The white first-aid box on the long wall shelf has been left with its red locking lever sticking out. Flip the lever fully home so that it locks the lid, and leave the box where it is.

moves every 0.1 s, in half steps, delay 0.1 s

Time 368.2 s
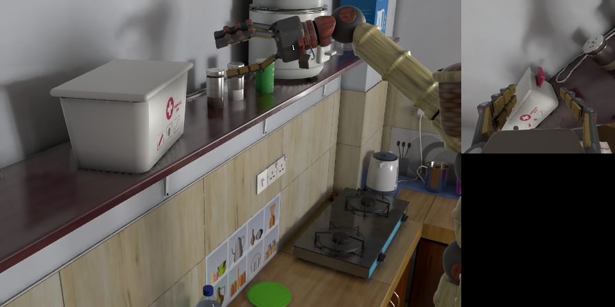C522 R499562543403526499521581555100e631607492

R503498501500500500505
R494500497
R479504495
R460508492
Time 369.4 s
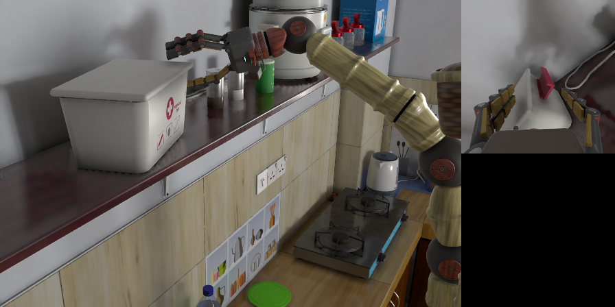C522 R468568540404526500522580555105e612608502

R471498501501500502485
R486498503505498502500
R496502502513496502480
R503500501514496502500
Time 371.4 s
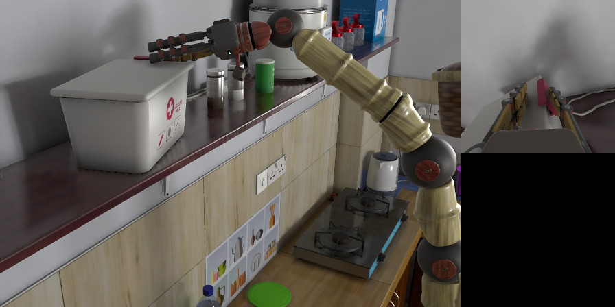C522 R464560538403523510520549585049e607609502

hold
R504506503503500494540
R508496507503500494540
R513490511504498495540
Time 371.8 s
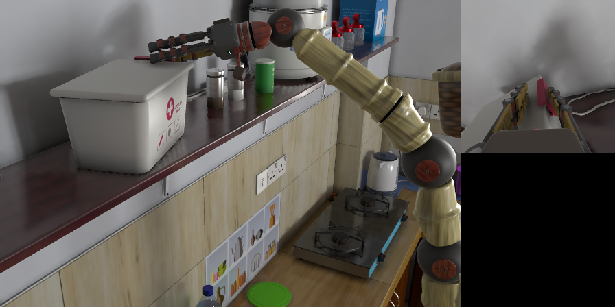C522 R464560538403524510521548585046e606609502

R521484514504498498540
R544478515502500499540
R568474514502500499540
R590476512502500499540
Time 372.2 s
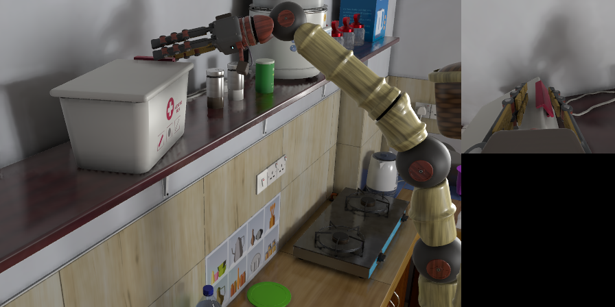C522 R471556540404526510521547586061e609609502

R600482511500500500539
R600488511
R591492511
R571494510
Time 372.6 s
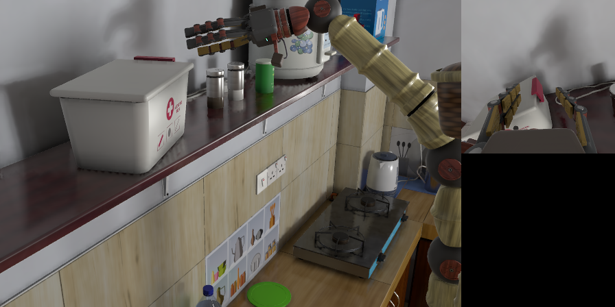C522 R492553542404525510521547586085e624607496

R549496508
R525500505
R511498503
hold
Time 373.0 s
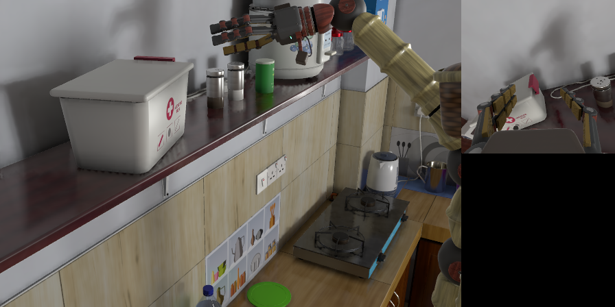C522 R498554543404525510521546586100e628606494

hold
hold
hold
R509496500
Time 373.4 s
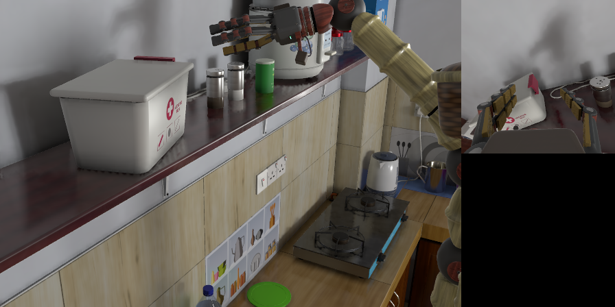C522 R498553543404526510521546586100e628606494

R507496501
hold
hold
hold
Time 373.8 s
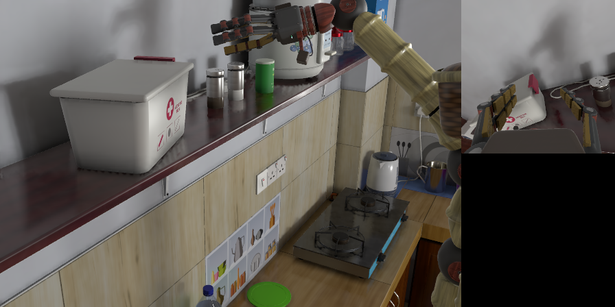C522 R498553543404526510521546586100e628606494

hold
hold
hold
hold
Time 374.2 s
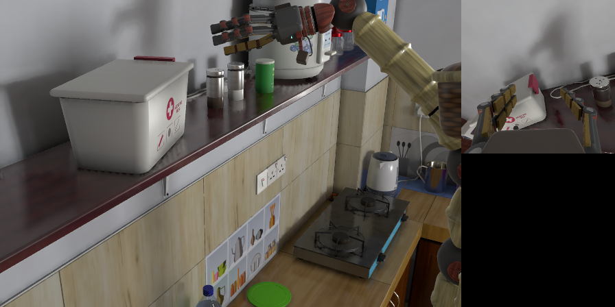C522 R498553543404526510521546586100e628606494

hold
hold
hold
hold
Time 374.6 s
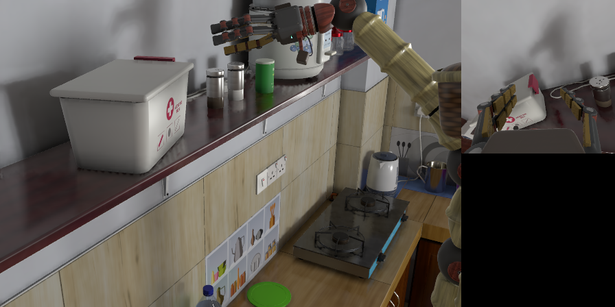C522 R498553543404526510521546586100e628606494

done
